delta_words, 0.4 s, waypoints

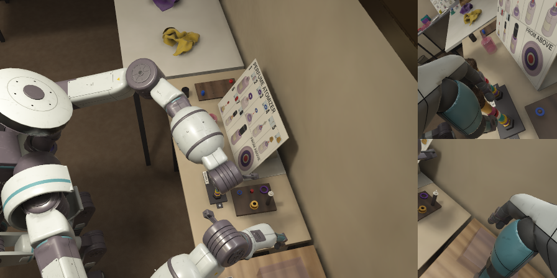R 159 1113 413, 0 100 0, 91 0 41, 119, tips 21 -14 152, 30 130 154, 6 130 155. L 74 1274 736, 1 100 0, 26 0 -96, 26, tips 21 -34 153, 34 -81 155, 9 -81 154. Camera 1409, 2 81 59, 100 -3 0

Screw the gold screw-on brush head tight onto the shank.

R left 1 up 1 tipaway 0t500500500 L up 1 away 1 ccw 26 tipleft 1 close 13t500494500i500508500m500508500
